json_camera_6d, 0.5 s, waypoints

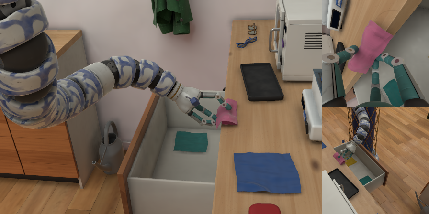R 180 36 1233, 83 53 19, -55 68 49, 32, tips 0 -52 147, 8 5 146, -9 5 147. Camera 1557, -8 -86 -50
{"arm": {"position": [0.180, 0.036, 1.233], "rotation": [-0.125, 0.511, -0.851, -0.546, 0.681, 0.489], "gripper": 0.032, "thumb": [0.000, -0.052, 0.147], "index": [0.008, 0.005, 0.146], "middle": [-0.009, 0.005, 0.147]}}

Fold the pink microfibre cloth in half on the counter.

{"arm": {"position": [0.175, 0.018, 1.224], "rotation": [-0.118, 0.508, -0.853, -0.763, 0.503, 0.405], "gripper": 0.032, "thumb": [0.000, -0.052, 0.147], "index": [0.008, 0.005, 0.146], "middle": [-0.009, 0.005, 0.146]}}
